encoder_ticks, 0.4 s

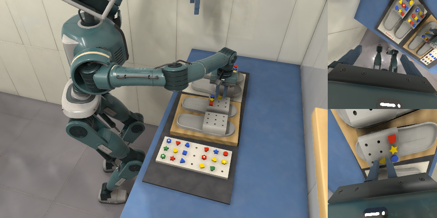R joints 100 22 -111 67 -74 79 -30, 573 -147 101, -1 0 -100, -95 32 1, 21. L joints 141 23 -125 72 -44 97 -143, 485 168 383, 0 0 -100, 0 -100 0, 110. Torso joints 343. Base. Camera 242 -1096 971, 5 71 -70, 100 -9 -1
3189,2302,789,2813,1203,2944,1712,21,3657,2310,630,2866,1550,3154,423,110,343,0,0,2048

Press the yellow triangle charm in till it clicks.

3193,2304,790,2819,1204,2947,1715,21,3657,2310,630,2866,1550,3154,423,110,343,0,0,2048
